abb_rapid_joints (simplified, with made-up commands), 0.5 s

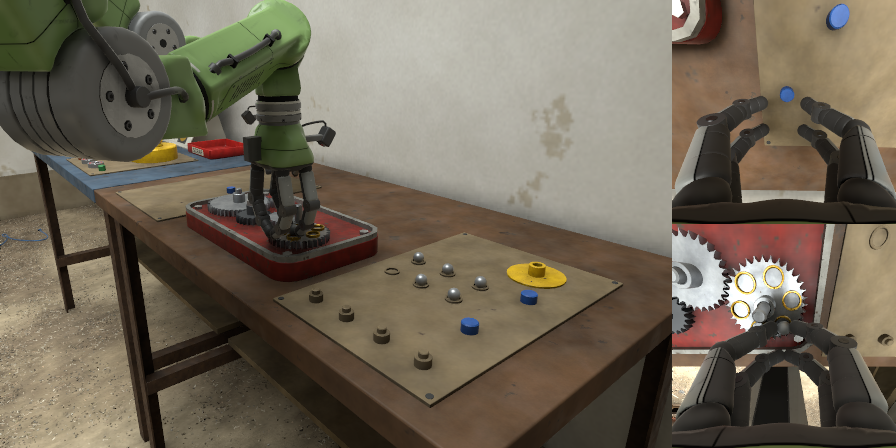R joints -29 -27 41 91 131 133 -111, 346 -48 846, 0 0 -100, 2 -100 0, 11, tips 18 -14 146, 18 14 146, -18 6 144, -18 -7 144. L joints 14 26 13 55 142 115 37, 581 326 832, 0 0 -100, 0 100 0, 36, tips 19 26 147, 18 -26 146, -18 -26 147, -18 25 147. Torso joints 770. Base. Camera -15 -624 1082, 59 74 -32, 78 -62 -1
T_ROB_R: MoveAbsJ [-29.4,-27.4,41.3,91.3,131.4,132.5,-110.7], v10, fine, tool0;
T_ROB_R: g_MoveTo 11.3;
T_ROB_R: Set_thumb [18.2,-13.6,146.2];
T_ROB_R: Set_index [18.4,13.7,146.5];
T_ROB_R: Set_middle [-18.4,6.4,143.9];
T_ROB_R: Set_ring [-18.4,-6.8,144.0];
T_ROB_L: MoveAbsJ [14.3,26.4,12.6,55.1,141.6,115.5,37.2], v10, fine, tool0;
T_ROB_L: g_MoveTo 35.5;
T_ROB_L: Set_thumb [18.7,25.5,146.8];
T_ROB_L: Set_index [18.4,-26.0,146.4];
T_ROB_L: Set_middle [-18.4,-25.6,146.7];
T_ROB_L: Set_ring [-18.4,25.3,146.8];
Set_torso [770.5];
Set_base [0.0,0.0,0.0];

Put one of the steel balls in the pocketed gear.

T_ROB_R: MoveAbsJ [-29.4,-27.3,40.9,91.3,131.8,132.1,-110.4], v10, fine, tool0;
T_ROB_R: g_MoveTo 0.0;
T_ROB_R: Set_thumb [18.2,-10.3,145.0];
T_ROB_R: Set_index [17.4,9.0,145.6];
T_ROB_R: Set_middle [-18.4,5.4,143.9];
T_ROB_R: Set_ring [-18.4,-5.8,144.0];
T_ROB_L: g_MoveTo 36.1;
T_ROB_L: Set_thumb [18.7,26.0,147.0];
T_ROB_L: Set_index [18.4,-26.2,147.2];
T_ROB_L: Set_middle [-18.4,-25.5,146.7];
T_ROB_L: Set_ring [-18.4,25.6,146.9];
